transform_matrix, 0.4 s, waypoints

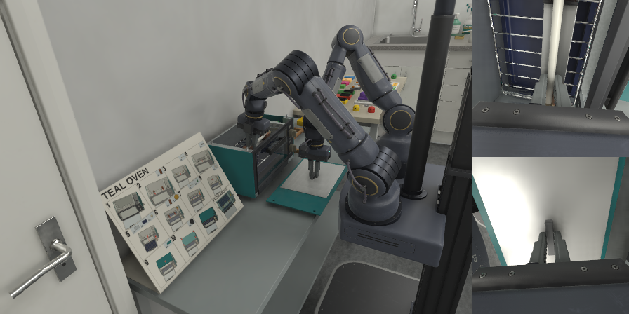R 313 -48 3, 0 0 -100, 100 1 0, 11. L 520 70 138, 17 0 -98, -98 0 -17, 11. Base. Camera -62 1040 667, 50 -74 -45, -85 -52 -9
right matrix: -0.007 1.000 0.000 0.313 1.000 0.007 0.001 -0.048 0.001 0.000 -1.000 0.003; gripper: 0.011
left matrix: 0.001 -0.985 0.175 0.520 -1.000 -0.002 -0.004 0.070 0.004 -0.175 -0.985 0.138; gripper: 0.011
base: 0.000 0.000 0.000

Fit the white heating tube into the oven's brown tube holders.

right matrix: -0.008 1.000 0.000 0.313 1.000 0.008 0.001 -0.048 0.001 0.000 -1.000 0.002; gripper: 0.000
left matrix: 0.001 -0.999 0.048 0.519 -1.000 -0.001 0.004 0.070 -0.004 -0.048 -0.999 0.141; gripper: 0.000
